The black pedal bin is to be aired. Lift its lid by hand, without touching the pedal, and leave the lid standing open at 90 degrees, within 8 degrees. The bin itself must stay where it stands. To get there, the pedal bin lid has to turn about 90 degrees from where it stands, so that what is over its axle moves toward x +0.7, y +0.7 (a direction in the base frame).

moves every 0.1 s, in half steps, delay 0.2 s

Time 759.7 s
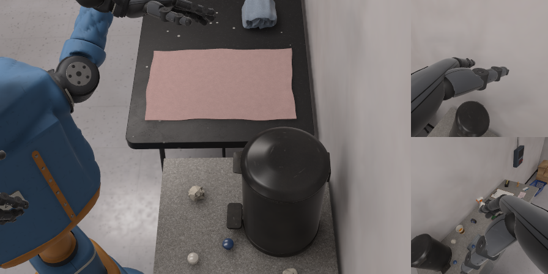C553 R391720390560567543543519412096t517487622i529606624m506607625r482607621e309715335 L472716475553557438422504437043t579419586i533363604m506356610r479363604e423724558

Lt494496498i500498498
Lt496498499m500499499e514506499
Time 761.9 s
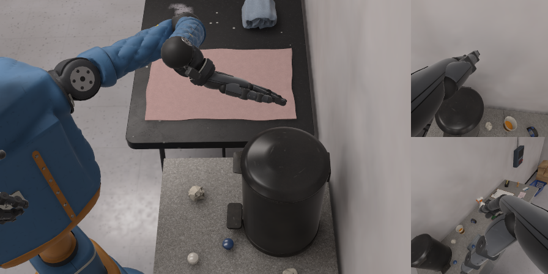C553 R391720390560567543542519412096t517487622i529606624m506607625r482607621e309716335 L505763445520579442406500467028t557397574i533357597m506347601r478355597e469767530

L505592455521508484500
L497592457520510481500
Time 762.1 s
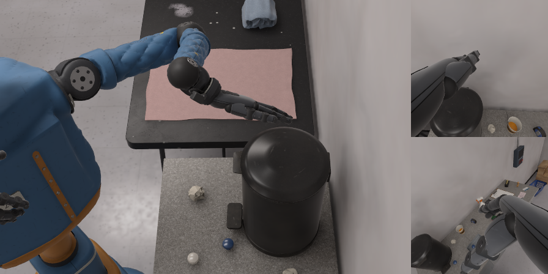C553 R391720390560567543542519412096t517487622i529606624m506607625r482607621e309716335 L508773439521583448405506471028t557397574i533357597m506347601r478355597e470772526

L490596461519510479500
L481596466521512476500
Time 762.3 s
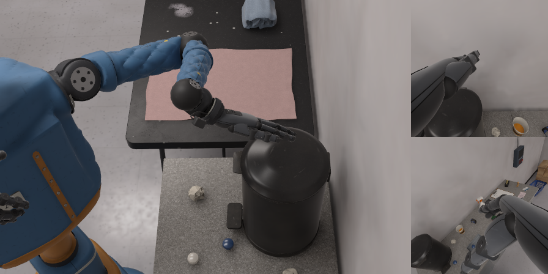C553 R391720390560567543542519412096t517487622i529606624m506607625r482607621e309715335 L509783435524585454404514475028t557397574i533357597m506347601r478355597e471778523

L473594466520514474500
L464592470517514471500e487548483
